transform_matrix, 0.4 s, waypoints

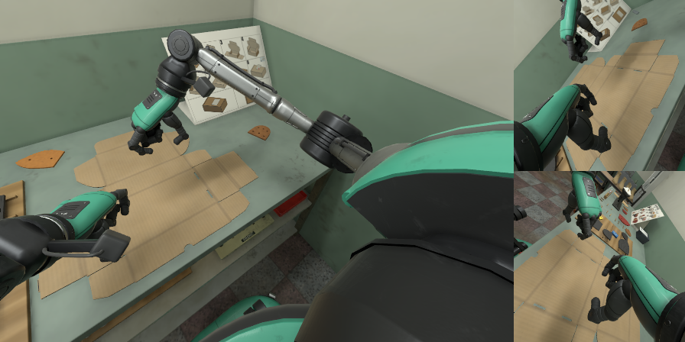R 507 -97 157, 1 0 -100, 0 100 0, 30, tips 16 15 107, 16 78 107, 6 44 74, -10 40 66, -21 39 60. L 380 40 117, 7 -4 -100, -87 48 -8, 31, tips 16 -16 107, 16 -78 107, 7 -44 74, -10 -40 66, -22 -39 59. Base. Head -37 44. Camera 114 -52 488, 50 -43 -75, -59 -80 6
right matrix: -1.000 -0.002 0.006 0.507 -0.002 1.000 -0.003 -0.097 -0.006 -0.003 -1.000 0.157; gripper: 0.030; thumb: 0.016 0.015 0.107; index: 0.016 0.078 0.107; middle: 0.006 0.044 0.074; ring: -0.010 0.040 0.066; little: -0.021 0.039 0.060
left matrix: -0.480 -0.875 0.069 0.380 -0.877 0.478 -0.041 0.040 0.003 -0.080 -0.997 0.117; gripper: 0.031; thumb: 0.016 -0.016 0.107; index: 0.016 -0.078 0.107; middle: 0.007 -0.044 0.074; ring: -0.010 -0.040 0.066; little: -0.022 -0.039 0.059
base: 0.000 0.000 0.000
head: -0.641 0.767

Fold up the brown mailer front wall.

right matrix: -1.000 -0.002 0.007 0.506 -0.002 1.000 -0.005 -0.095 -0.007 -0.005 -1.000 0.158; index: 0.015 0.078 0.107; middle: 0.007 0.044 0.074; ring: -0.010 0.041 0.067; little: -0.021 0.039 0.059
left matrix: -0.480 -0.875 0.070 0.379 -0.877 0.478 -0.043 0.042 0.004 -0.082 -0.997 0.118; thumb: 0.016 -0.015 0.107; index: 0.015 -0.078 0.107; little: -0.021 -0.039 0.059
base: 0.016 -0.050 0.022
